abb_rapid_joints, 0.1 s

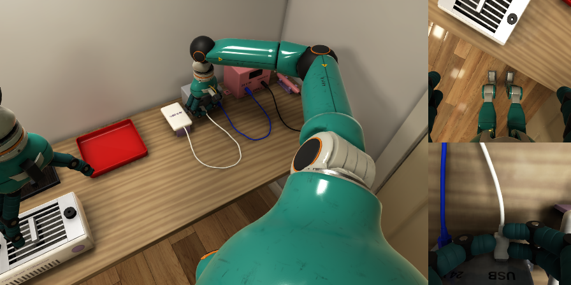R joints 54 85 -33 89 -94 85 130, 487 -480 815, 0 0 -100, 39 92 0, 8, tips 0 -12 128, 12 11 130, -12 15 130. L joints 119 46 -57 100 -74 108 -6, 437 40 1060, 0 0 -100, 0 -100 0, 126, tips 0 75 145, 12 -74 147, -12 -74 147. Torso joints 411. Base. Camera 78 97 1503, 35 -54 -77, -84 -54 0
T_ROB_R: MoveAbsJ [53.7,84.7,-33.4,88.6,-94.0,85.0,129.7], vmax, fine, tool0;
T_ROB_R: g_MoveTo 8.2;
T_ROB_R: Set_thumb [0.0,-12.2,128.1];
T_ROB_R: Set_index [11.5,11.2,129.7];
T_ROB_R: Set_middle [-11.5,14.9,130.4];
T_ROB_L: MoveAbsJ [118.8,46.2,-57.4,100.0,-74.3,107.8,-5.6], vmax, fine, tool0;
T_ROB_L: g_MoveTo 126.1;
T_ROB_L: Set_thumb [0.0,75.1,145.4];
T_ROB_L: Set_index [11.5,-74.1,146.5];
T_ROB_L: Set_middle [-11.5,-74.1,146.5];
Set_torso [410.8];
Set_base [0.0,0.0,0.0];

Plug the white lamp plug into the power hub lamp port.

T_ROB_R: MoveAbsJ [55.5,83.3,-33.9,85.6,-94.8,85.7,128.1], vmax, fine, tool0;
T_ROB_R: g_MoveTo 0.0;
T_ROB_R: Set_thumb [0.0,3.7,116.3];
T_ROB_R: Set_index [11.5,-0.4,122.1];
T_ROB_R: Set_middle [-11.5,-1.2,121.1];
T_ROB_L: MoveAbsJ [118.7,46.1,-57.5,99.7,-74.4,107.8,-5.8], vmax, fine, tool0;
Set_base [0.2,-0.1,0.0];
